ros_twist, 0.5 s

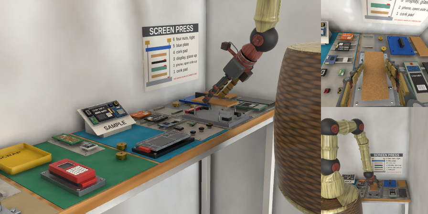R 523 -242 82, 67 -11 -73, -5 -99 11, 73. Base. Camera -94 852 366, 60 -76 -25, -79 -61 -2

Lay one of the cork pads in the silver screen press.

twist: {linear: {x: 0.001, y: -0.007, z: -0.053}, angular: {x: 0.00, y: 0.00, z: -0.02}}
gripper: {position: 0.068}
cmd_vel: {linear: {x: 0.000, y: 0.000}, angular: {z: 0.000}}
